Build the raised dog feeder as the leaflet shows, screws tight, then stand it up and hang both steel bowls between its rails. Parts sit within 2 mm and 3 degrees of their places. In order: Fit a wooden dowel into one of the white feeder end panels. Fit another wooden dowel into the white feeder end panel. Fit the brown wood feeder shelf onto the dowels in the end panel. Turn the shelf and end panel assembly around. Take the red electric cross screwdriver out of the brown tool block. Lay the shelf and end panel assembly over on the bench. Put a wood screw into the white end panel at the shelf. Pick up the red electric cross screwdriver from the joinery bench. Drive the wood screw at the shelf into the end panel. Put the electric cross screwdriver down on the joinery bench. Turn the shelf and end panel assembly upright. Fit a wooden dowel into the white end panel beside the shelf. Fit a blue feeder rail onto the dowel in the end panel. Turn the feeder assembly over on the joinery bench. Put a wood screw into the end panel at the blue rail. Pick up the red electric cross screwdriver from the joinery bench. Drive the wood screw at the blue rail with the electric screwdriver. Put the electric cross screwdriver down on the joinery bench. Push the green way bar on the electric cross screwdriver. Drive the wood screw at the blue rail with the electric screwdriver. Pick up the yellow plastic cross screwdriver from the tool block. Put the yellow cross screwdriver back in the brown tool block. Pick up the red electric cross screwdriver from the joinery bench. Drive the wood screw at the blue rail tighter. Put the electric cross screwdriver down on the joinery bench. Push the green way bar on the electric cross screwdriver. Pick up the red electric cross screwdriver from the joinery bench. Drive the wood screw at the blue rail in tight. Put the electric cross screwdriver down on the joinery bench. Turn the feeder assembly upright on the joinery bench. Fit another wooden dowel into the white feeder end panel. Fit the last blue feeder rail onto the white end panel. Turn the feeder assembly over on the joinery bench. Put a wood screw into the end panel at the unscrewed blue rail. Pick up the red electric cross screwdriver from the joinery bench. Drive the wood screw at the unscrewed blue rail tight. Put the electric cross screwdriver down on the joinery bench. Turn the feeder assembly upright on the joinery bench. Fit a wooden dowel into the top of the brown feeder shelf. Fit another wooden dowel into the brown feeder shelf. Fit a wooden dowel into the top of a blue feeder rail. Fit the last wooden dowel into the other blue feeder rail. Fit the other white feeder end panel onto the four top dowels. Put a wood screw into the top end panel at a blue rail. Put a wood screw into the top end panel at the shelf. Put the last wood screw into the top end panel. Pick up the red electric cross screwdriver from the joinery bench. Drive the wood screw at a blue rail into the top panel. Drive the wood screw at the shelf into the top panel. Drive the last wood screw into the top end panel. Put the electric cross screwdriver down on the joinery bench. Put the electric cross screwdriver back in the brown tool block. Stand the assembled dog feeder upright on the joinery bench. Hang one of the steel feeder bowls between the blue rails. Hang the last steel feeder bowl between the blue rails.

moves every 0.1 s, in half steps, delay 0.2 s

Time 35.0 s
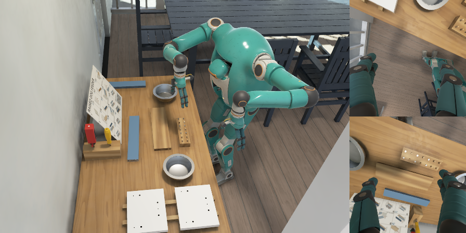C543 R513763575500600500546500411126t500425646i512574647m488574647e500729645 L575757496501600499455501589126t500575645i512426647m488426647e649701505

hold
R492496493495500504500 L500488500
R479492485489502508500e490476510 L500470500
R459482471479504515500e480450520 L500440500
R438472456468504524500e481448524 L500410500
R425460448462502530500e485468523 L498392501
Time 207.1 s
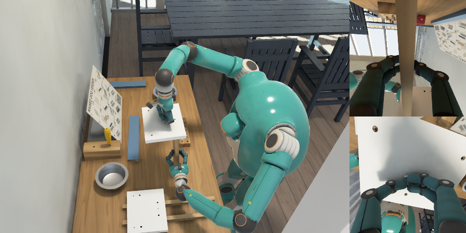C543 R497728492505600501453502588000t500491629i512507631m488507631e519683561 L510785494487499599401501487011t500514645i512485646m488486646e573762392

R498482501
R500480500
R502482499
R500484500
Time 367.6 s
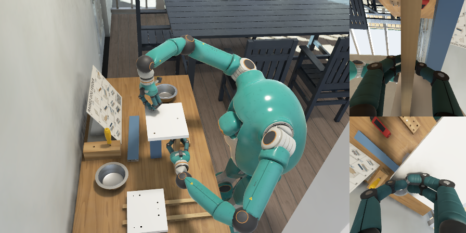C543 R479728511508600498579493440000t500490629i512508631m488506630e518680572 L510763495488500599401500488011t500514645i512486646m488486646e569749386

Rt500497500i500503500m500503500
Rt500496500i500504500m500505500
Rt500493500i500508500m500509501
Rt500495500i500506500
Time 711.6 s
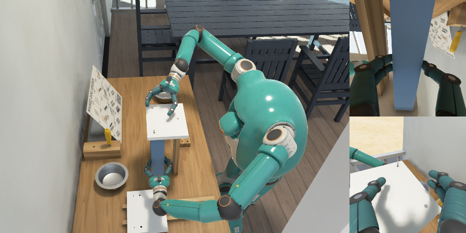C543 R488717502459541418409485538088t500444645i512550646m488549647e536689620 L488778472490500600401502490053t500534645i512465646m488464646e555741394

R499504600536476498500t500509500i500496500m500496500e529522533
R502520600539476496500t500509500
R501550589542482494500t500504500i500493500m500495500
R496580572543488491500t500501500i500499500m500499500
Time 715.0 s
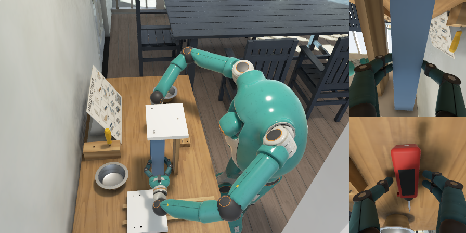C543 R483813572499599517400501491062t500460646i512539647m488539647e525719613 L488778472490500599401502490053t500534645i512465646m488464646e555741394

hold
Rt500505500i500495500m500495500
hold
Rt500505500i500495500m500495500
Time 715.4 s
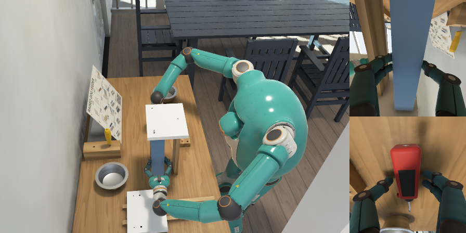C543 R483813573499599517400501491062t500460646i512539647m488539647e525719613 L488778472490500599401502490053t500534645i512465646m488464646e555741394

Rt500505500i500495500m500495500
Rt500505500i500495500m500495500
Rt500505500i500495500m500495500
Rt500505500i500495500m500495500
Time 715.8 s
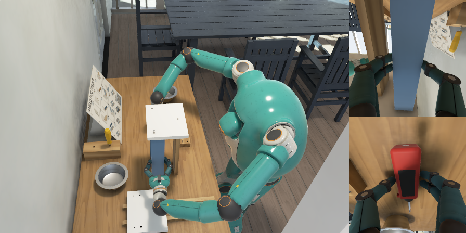C543 R483813573499599517400501491048t500467646i512532647m488532647e525719613 L488778472490500599401502490053t500534645i512465646m488464646e555741394

Rt500505500i500495500m500495500
Rt500505500i500495500m500495500
Rt500501500i500499500m500499500
Rt500516495i500488497m500489497
Rt500530487i500477492m500477492
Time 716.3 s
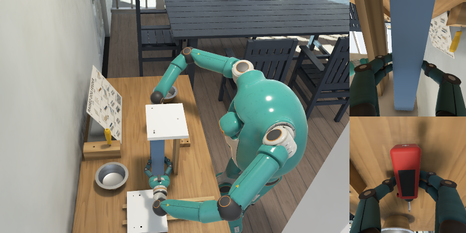C543 R483813573499599517400501491039t500471646i512528647m488528647e525719613 L488778472490500599401502490053t500534645i512465646m488464646e555741394

Rt500539479i500469487m500469487
hold
Ri500468487m500468487
Rt500537481
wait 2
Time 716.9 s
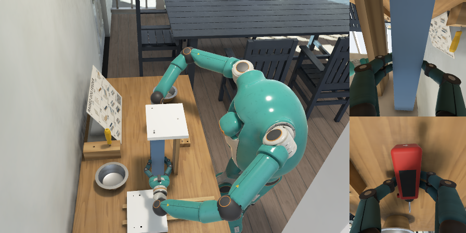C543 R483814573499599517400501491035t500475644i512527646m488527646e525719613 L488778472490500599401502490053t500534645i512465646m488464646e555741394

R498482501
R499458498498500501500
R493426490494504502500
R489402478486508501500
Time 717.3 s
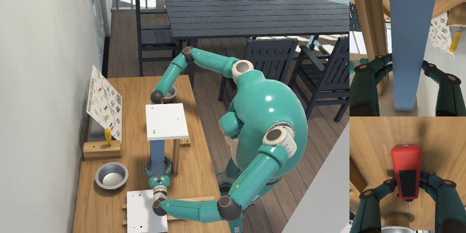C543 R483811573499599517400500491035t500475644i512527646m488527646e525719613 L488778472490500599401502490053t500534645i512465646m488464646e555741394

R480392465476512501500
R472394456467516502500e515456514
R468394449462520503500
R468396446461520501500
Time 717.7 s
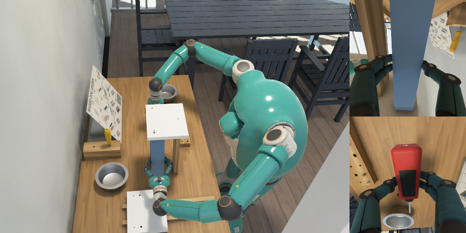C543 R480791567499600503400499498035t500475644i512527646m488527646e528710617 L488778472490500599401502490053t500534645i512465646m488464646e555741394

R471398447460518502500
R473396446462516506500
R480396443464510509500
R489396434467502512500
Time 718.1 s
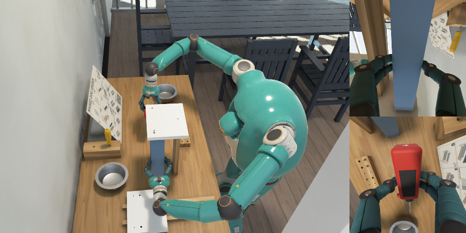C543 R473768555495597475401498512035t500475644i512527646m488527646e531704619 L488778472490500599401502490053t500534645i512465646m488464646e555741394

R496398431467496516500e508478504
R499402431469492518500e507478502
R499402431471492519500e503482498
R501400430471492519500e498486494
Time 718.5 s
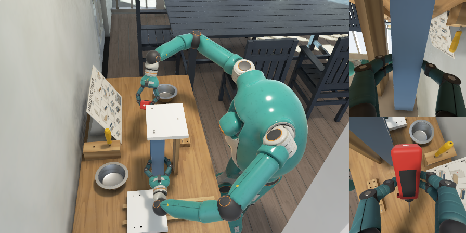C543 R471746540486587452401491514035t500475644i512527646m488527646e533699620 L488778472490500599401502490053t500534645i512465646m488464646e555741394

R501400430469490518500e497488492
R500402428469490518500
R498396430470492520500
R501402430470492517500
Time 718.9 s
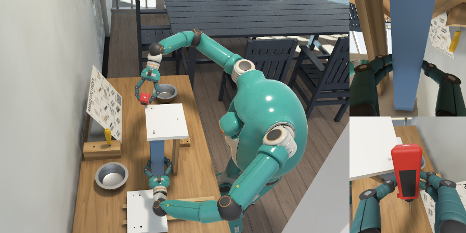C543 R471724525479571433402481511035t500475644i512527646m488527646e533696619 L488778472490500599401502490053t500534645i512465646m488464646e555741394

R507410425469492512500
R514416421468492504500
R523428413465490493500
R531440408465488483500e467510455
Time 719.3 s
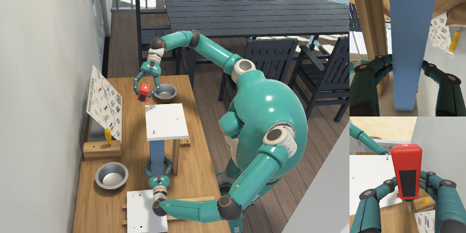C543 R472703508477552418404473510035t500475644i512527646m488527646e529695615 L488778472490500599401502490053t500534645i512465646m488464646e555741394

R536448404466486478500e465514449
R534450408466486478500e468518446
R531458420471488481500
R525468439477492485500
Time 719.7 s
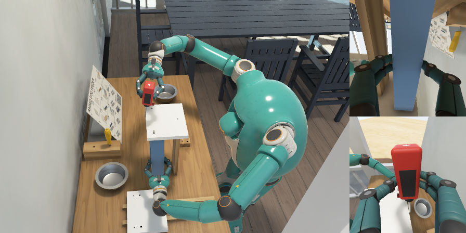C543 R479690488491532406401488506035t500475644i512527646m488527646e522697605 L488778472490500599401502490053t500534645i512465646m488464646e555741394

R518482460485494489500
R511486477491496494500
R505492489495498496500
hold
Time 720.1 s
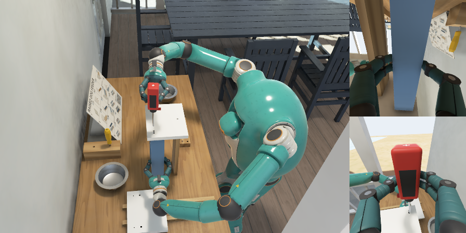C543 R484683476499518402400499501035t500475644i512527646m488527646e518701596 L488778472490500599401502490053t500534645i512465646m488464646e555741394

R500498500
hold
hold
hold
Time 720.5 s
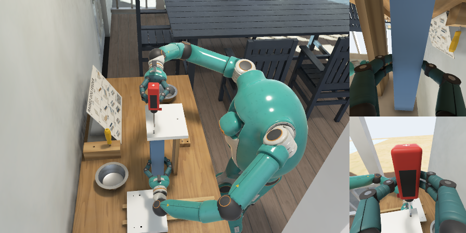C543 R485683475500517401400500500035t500475644i512527646m488527646e517701595 L488778472490500599401502490053t500534645i512465646m488464646e555741394

hold
R497502500
R497506500
R499510498
R499510498501500502500
R498510497t500536482
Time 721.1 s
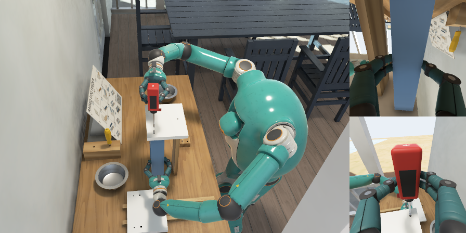C543 R485684475500517401400500500035t500475644i512527646m488527646e517702594 L488778472490500599401502490053t500534645i512465646m488464646e555741394

R498508497
R499506498
R500506497
R500506497
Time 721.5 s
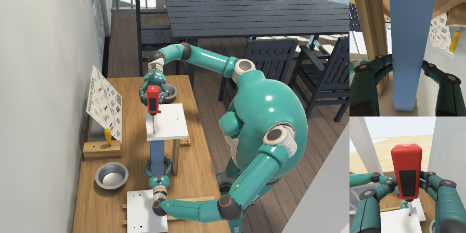C543 R484686474500517402400499500035t500475644i512527646m488527646e517703594 L488778472490500599401502490053t500534645i512465646m488464646e555741394

R500508497
R500508500
R500508500502500499500
R498510501
